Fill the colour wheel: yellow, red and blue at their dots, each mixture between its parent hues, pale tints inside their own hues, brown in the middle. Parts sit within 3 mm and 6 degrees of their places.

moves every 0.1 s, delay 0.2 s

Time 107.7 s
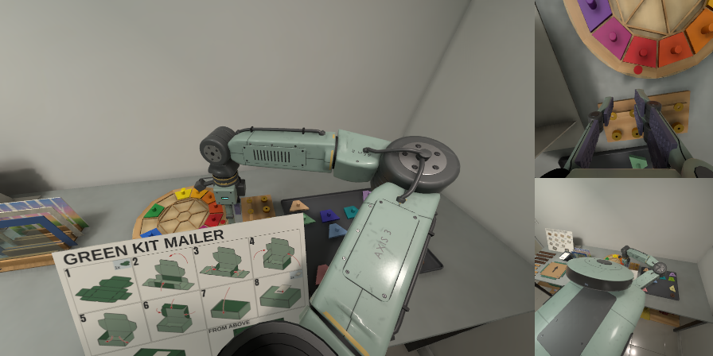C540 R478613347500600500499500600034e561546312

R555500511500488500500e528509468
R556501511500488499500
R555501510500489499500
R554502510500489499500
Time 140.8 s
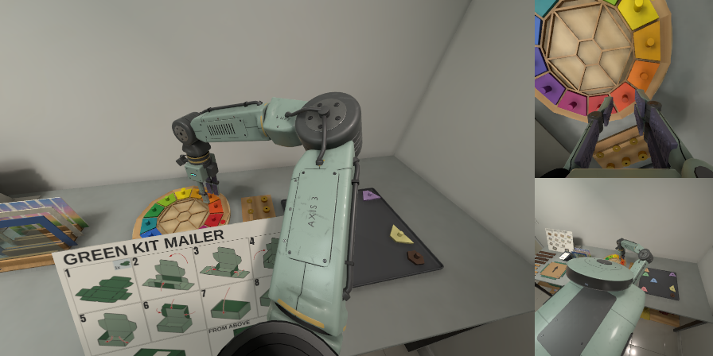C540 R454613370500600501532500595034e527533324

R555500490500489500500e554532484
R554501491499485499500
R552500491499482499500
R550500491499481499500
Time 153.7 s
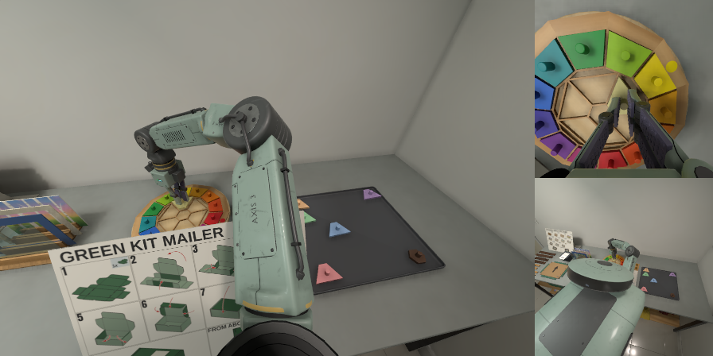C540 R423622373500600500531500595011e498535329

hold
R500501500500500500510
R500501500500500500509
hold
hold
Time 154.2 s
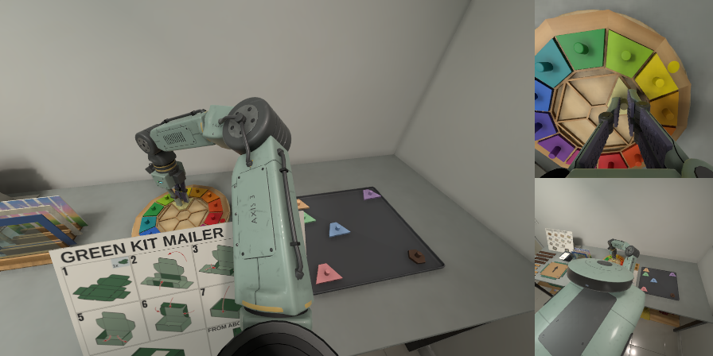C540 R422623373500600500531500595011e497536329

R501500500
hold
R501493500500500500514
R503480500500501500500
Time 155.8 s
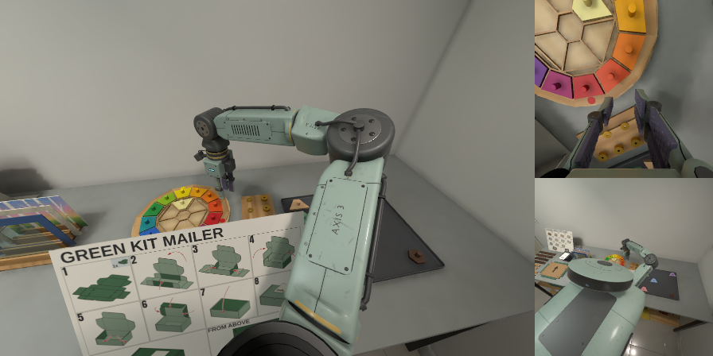C540 R467611373500600500535500594034e542540322

R547501500500483500500e531508480
R548502500500482499500e529507479
R548502501500481499500e526506479
R546503500499482499500
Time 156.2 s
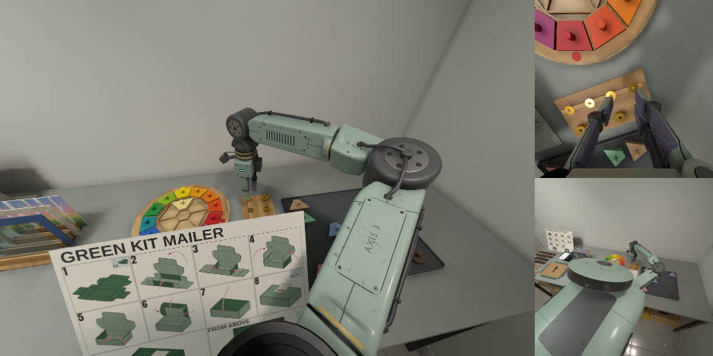C540 R485611373499600500520500598034e558548315

R546503500499482500500
R547503500500482500500
R547504500500482500500e521509478
R544506500500483499500e517506480
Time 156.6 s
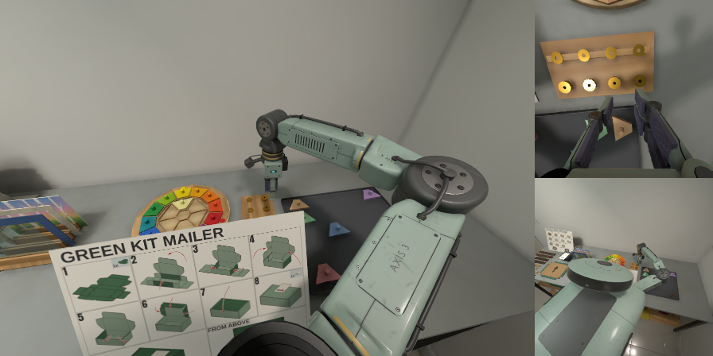C540 R505612373500600500493500600034e569552306

R535506500500474499500e512507486
R517503500500459499500e507510494
R503501500500447500500e502509501
R499500500500444499500e500502501
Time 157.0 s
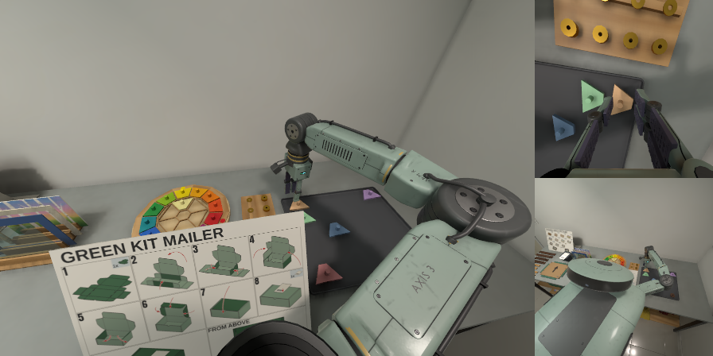C540 R526614373500600500461500592034e576555298

R500500500500443499500
R500500500500444500500e500507503
R499500500500444500500
R500500500500444500500e500509503
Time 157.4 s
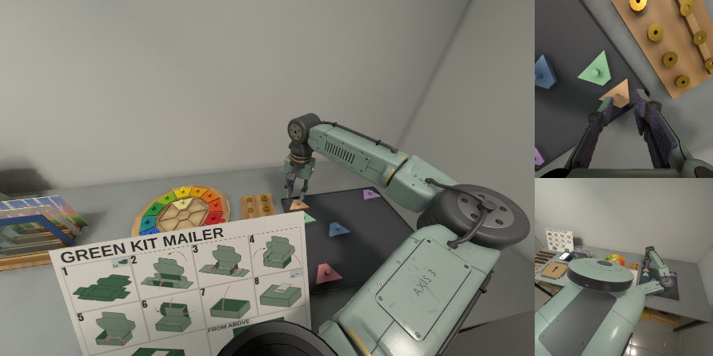C540 R527615373500600500407500537034e577558298

R500500500500443500500
R500500501500444500500e500507502
R500500500500444499500
R500500500500444499500e500506502
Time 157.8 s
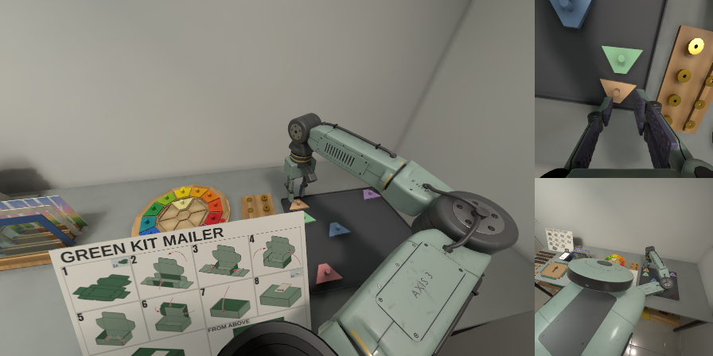C540 R527614373500600500409500458034e578563299

R499500500500443500500
R499500500500443500500e501506500
R500501500500444500500
R500500500500444500500e500505501
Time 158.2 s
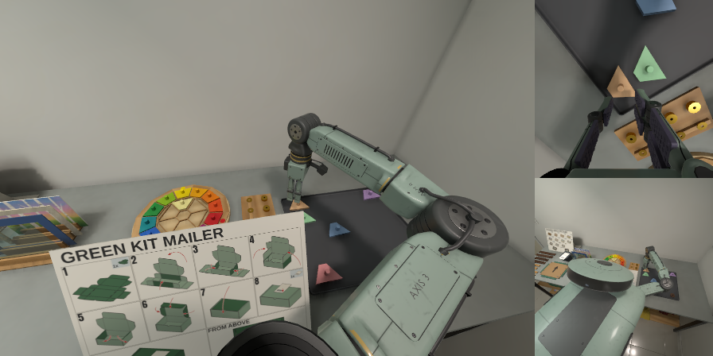C540 R527615373500600500469500405034e578566300

R504503500500454500500
R512510500500471500500
R513512500500488500500
R508507500500496500500
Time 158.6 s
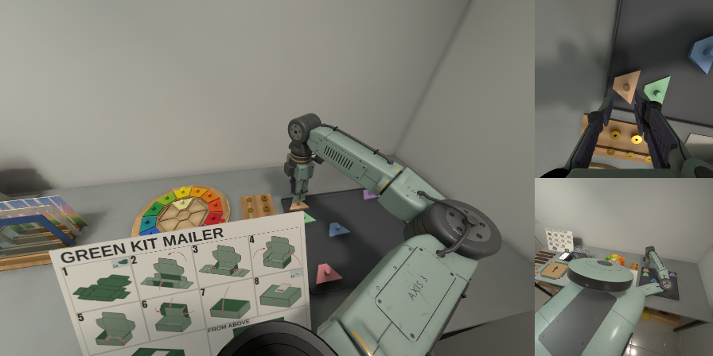C540 R527615373500600500544500410034e578568300

hold
hold
R500507500
R501514500
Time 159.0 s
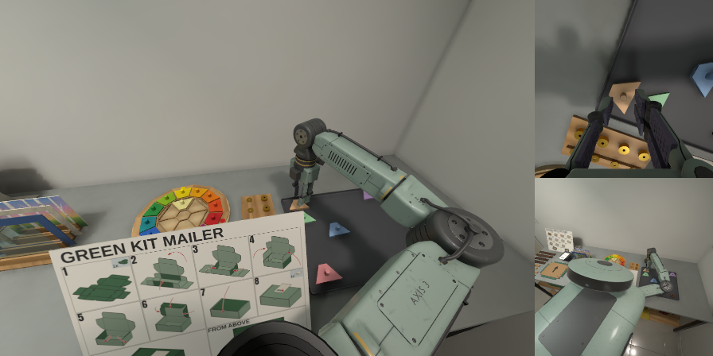C540 R531618373500600500554500416034e580571298

R501515500
R500511501500500500466
R500508500
R500505500
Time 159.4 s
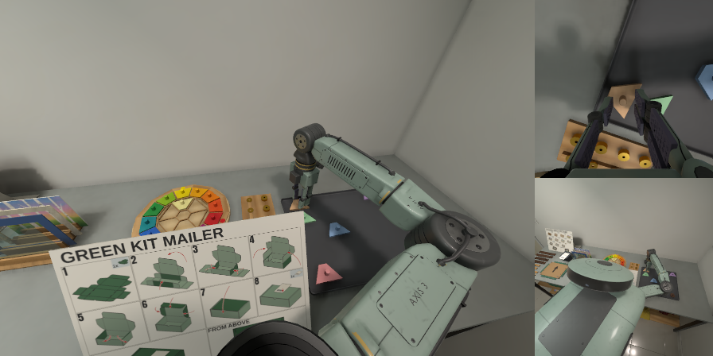C540 R531622373500600500554500416034e580573298

hold
hold
R500500500
hold
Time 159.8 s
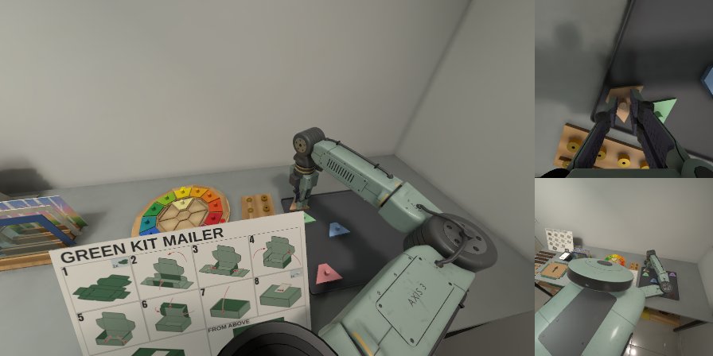C540 R531625373500600500554500416015e580575298

hold
hold
R500490500e499492501
R499479500500502499500e499485500
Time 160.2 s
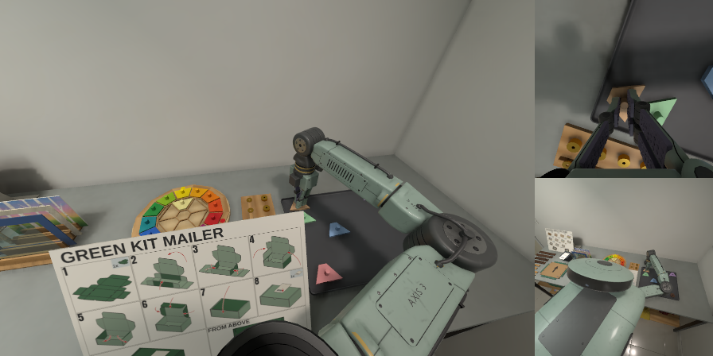C540 R531625373500600500554500416011e580575298

R496472500500506500500e496483504
R493472500500513500500e495484505
R495481500500529500500e497487502
R499494500500546500500e498491501
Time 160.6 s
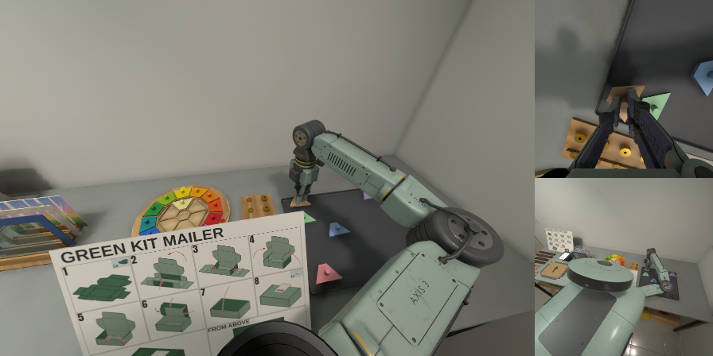C540 R530618373500600500551500414011e579570298

R500500500500554500500e500493498
R500500500500557500500
R500500500500557500500e500493498
R500500500500557501500
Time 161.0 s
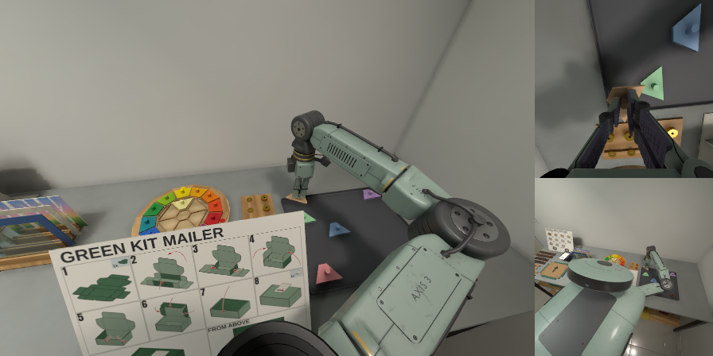C540 R529613373500600500495500400011e578565299

R500500500500556500500e501491496
R501500500500556500500
R500500500500557500500e499489498
R500500500500557500500
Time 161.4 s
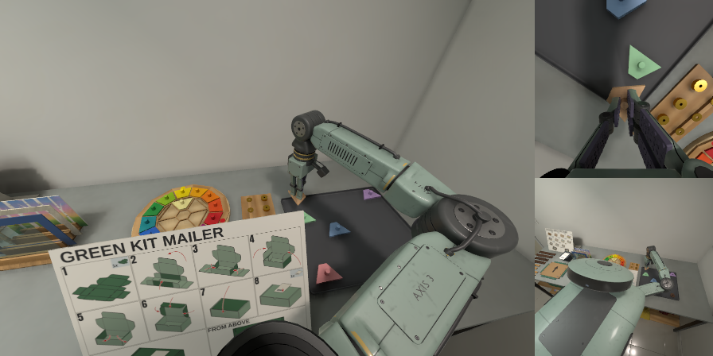C540 R529613373500600500424500435011e578563298

R500500500500556500500e499489497
R500500500500556500500
R500500500500556500500e498489498
R500500500500556500500
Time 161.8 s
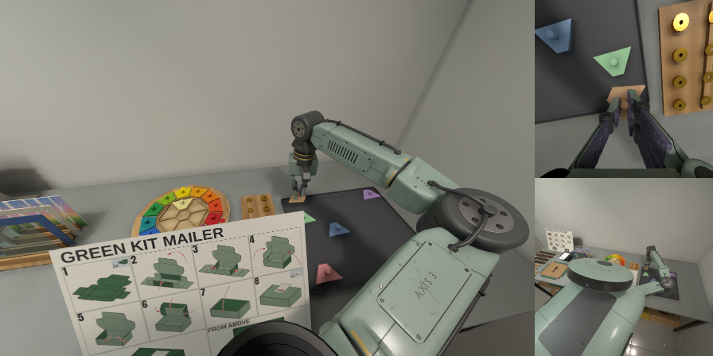C540 R529613373500600500401500512010e578558297

R500499500501556500500e498487497
R497499500501555500500
R482495500500540500500
R466491499500525501500e486486513
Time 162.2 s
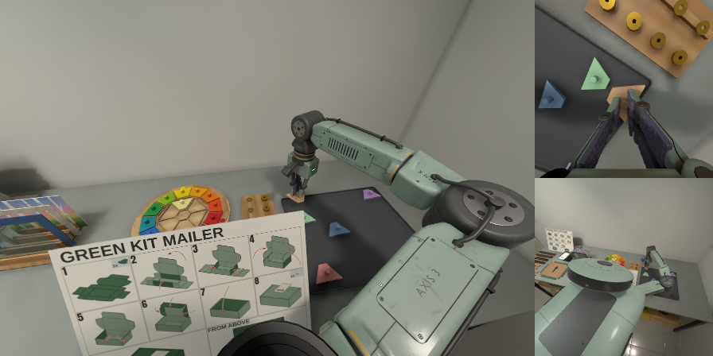C540 R529613373500600500441500581010e577554297

R454491498500519500500e482487518
R449494498500519500500e482501524
R448497498500519500500e480505526
R448499499500519501500e477500525
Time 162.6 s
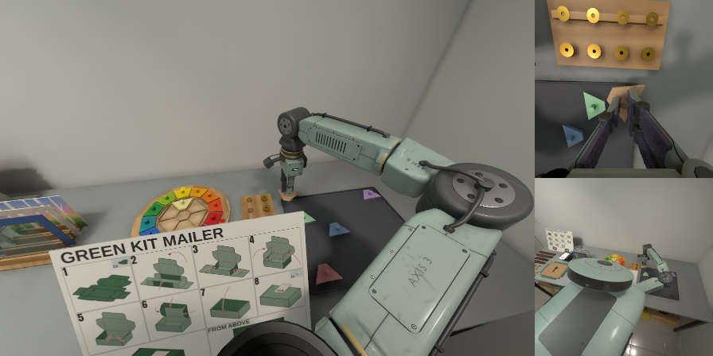C540 R517610373500600500483500599010e572549301

R447499498500520501500e473493524
R446500498500520500500e470492524
R447500499500519500500e468492523
R447501499500518501500e466493522
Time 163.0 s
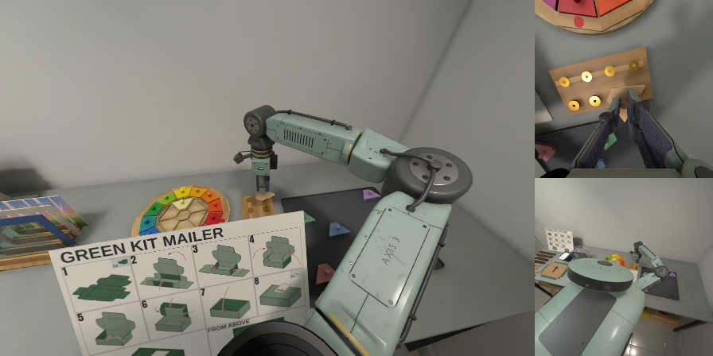C540 R495609372500600500511500599010e562548312

R448502498501511501500e463486518
R445502498e454472513
R443502498e445462508
R443503498500499500500e442466505
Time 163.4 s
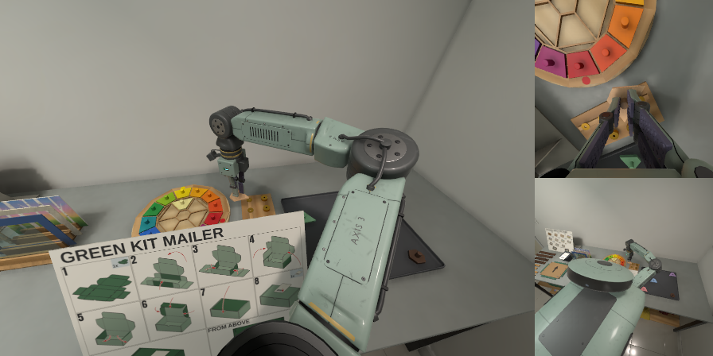C540 R472610371500600500534500594010e547544321

R446505498500497500500e447482507
R449507499500495501500e455497510
R459510499500496501500e466503509
R472512499501497501500e476504507
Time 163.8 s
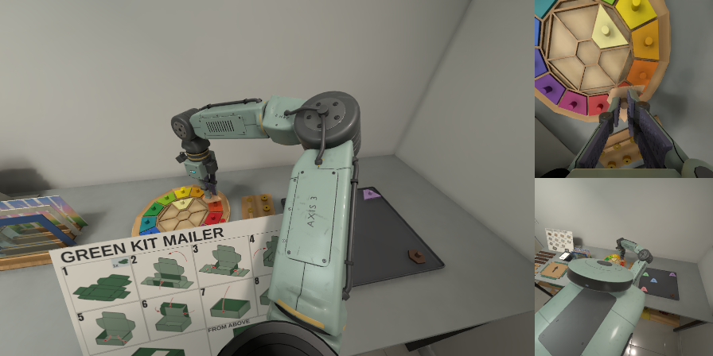C540 R449611371501600500533500594010e524532325

R487508499e489502503
R496503500e497500501
R500500500500500500500
hold
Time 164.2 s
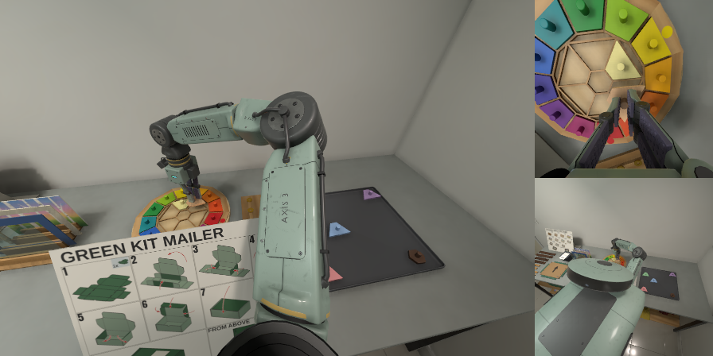C540 R436616370500600500529500596010e513533328

R500502500
R500510500500499500500
R500518500
R500519500500499500500
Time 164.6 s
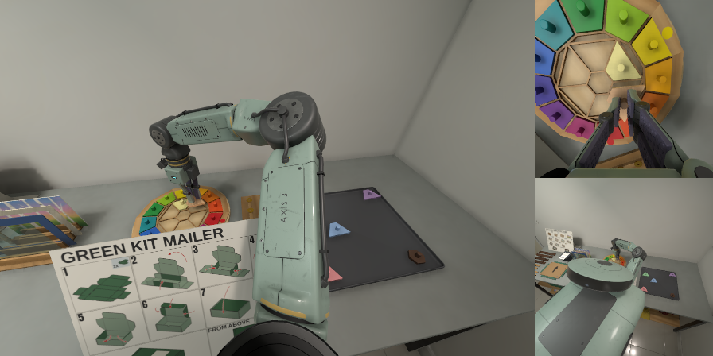C540 R436616370500600500529500596010e513533328

R500513500e498503501
R500506500e499499499
hold
R500501500
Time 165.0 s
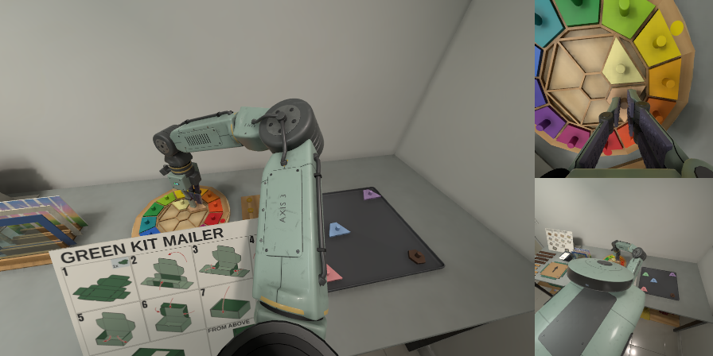C540 R436623370500600500527500596010e512536329

hold
R500501500500500500510
hold
hold
hold
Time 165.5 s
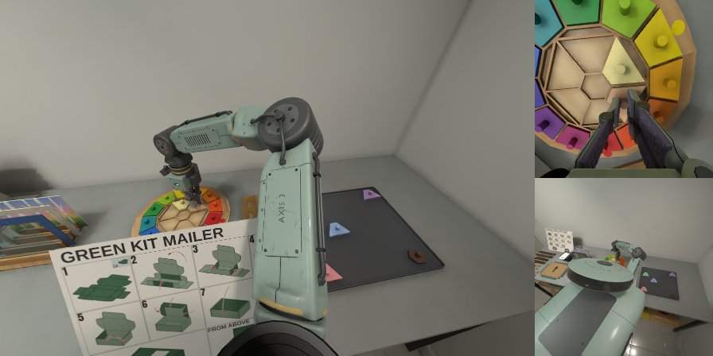C540 R436623370500600500527500596011e512536329

R500497500500500500514
R502486499500501500500
R508475498
R524474494500501500500e525488489
